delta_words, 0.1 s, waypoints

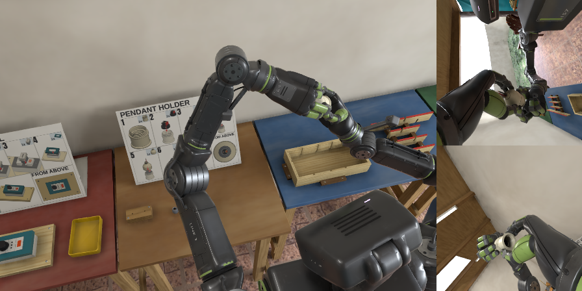R 215 599 561, -64 -61 -47, -33 -33 88, 28, tips 15 24 124, 23 68 125, 7 67 125, -10 43 55, -22 42 51. L 192 575 542, 64 61 47, -63 8 77, 33, tips 15 -22 125, 24 -69 126, 7 -69 125, -10 -43 55, -22 -42 51. Base. Camera 1137, -4 80 60, 100 4 0

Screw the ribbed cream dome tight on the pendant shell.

R left 1 near 2 tipnear 5 ccw 5 tipright 4 close 14t504528491i499485495m499488496r500500500l501499501 L left 2 down 2 away 2 tipaway 0 close 15t503471492i498516496m500514495r500500500l500500500 B500500500
